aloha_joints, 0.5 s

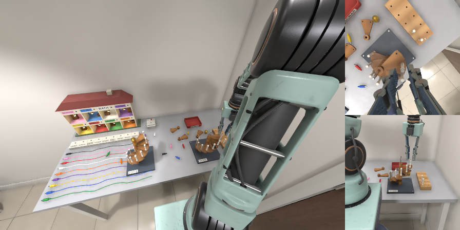R joints 35 14 -3 115 1 51 -12, 356 -250 228, 0 0 -100, -45 -89 0, 24. Torso joints 386. Base. Camera 2 118 729, 73 -15 -67, -21 -98 0
[0.607, 0.240, -0.057, 2.014, 0.022, 0.891, -0.209, 0.18, 0.386, 0.000, 0.000, 0.000]

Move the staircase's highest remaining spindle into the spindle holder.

[0.601, 0.268, -0.058, 2.039, 0.018, 0.836, -0.201, 0.18, 0.386, 0.000, 0.000, 0.000]
